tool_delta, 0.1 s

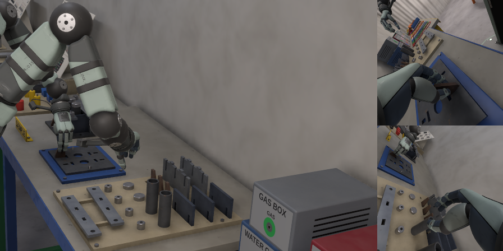R -121 601 1436, 7 94 34, 19 -35 92, 30, tips 13 18 105, 20 61 105, 5 60 105, -8 34 56. L -368 742 1836, 0 100 -2, -46 2 89, 4, tips 13 -31 104, 20 -48 105, 6 -48 105, -9 -36 47. Base. Camera 1645, 2 33 94, 100 -7 0

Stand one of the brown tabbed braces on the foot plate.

R500500500500500500501t500500500i500500500m500500500r500500500 L500500500500500500501t500500500i500499500m500499500r500500500 B500500500
